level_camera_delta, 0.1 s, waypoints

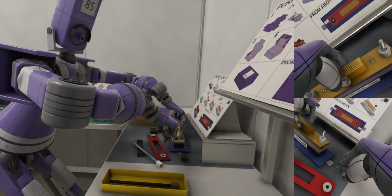R 85 283 697, 5 97 24, 96 -11 26, 0, tips 16 56 118, 25 53 126, 5 42 120, -10 40 62. L 169 300 922, 0 100 0, -100 0 7, 15, tips 17 -33 124, 26 -64 125, 8 -64 125, -10 -43 56. Base. Camera 382, 0 16 99, 100 -2 0

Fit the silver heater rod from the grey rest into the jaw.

R499501499500499499501t497489503i500499499m500508504r500500499 L500500500500500500485t508455473i494527488m497521490r500501500 B500500500
